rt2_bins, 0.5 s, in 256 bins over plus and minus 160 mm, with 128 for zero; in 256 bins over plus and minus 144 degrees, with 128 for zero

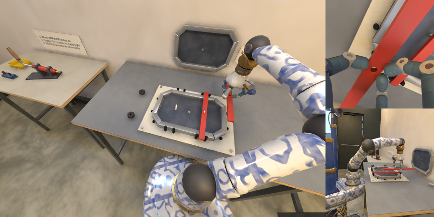R 382 -296 107, 3 1 -100, 48 88 2, 20, tips 0 -26 133, 10 10 130, -10 10 130. Base. Camera 15 133 561, 62 -15 -77, -24 -97 0

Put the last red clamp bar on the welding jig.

0 149 226 128 129 128 127 246 128 128 127 129 128 129 128 128 129 128 128 128
